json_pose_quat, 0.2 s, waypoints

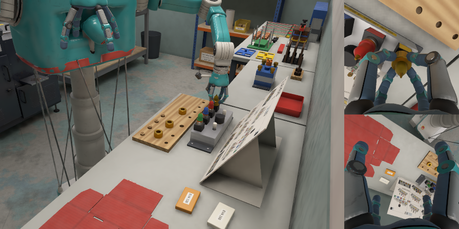R 416 -199 1242, 0 0 -100, 0 100 0, 126, tips 0 -73 123, 72 0 123, 0 72 123, -72 0 123. L 442 361 900, 0 0 -100, -100 -1 0, 27, tips 0 20 122, 21 0 122, 0 -20 123, -20 0 122. Base. Camera 1009 -571 1434, -57 65 -50, 73 68 6
{"right": {"position": [0.416, -0.199, 1.242], "rotation": [0.001, 0.000, -1.000, 0.000], "gripper": 0.126, "thumb": [0.000, -0.073, 0.123], "index": [0.072, 0.000, 0.123], "middle": [0.000, 0.072, 0.123], "ring": [-0.072, 0.000, 0.123]}, "left": {"position": [0.442, 0.361, 0.900], "rotation": [0.001, 0.712, -0.702, 0.001], "gripper": 0.027, "thumb": [0.000, 0.020, 0.122], "index": [0.021, 0.000, 0.122], "middle": [0.000, -0.020, 0.123], "ring": [-0.020, 0.000, 0.122]}, "base": [0.000, 0.000, 0.000]}

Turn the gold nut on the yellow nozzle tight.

{"left": {"position": [0.442, 0.360, 0.900], "gripper": 0.013, "thumb": [0.000, 0.018, 0.121], "index": [0.017, 0.000, 0.121], "middle": [0.000, -0.017, 0.121], "ring": [-0.016, 0.000, 0.121]}}
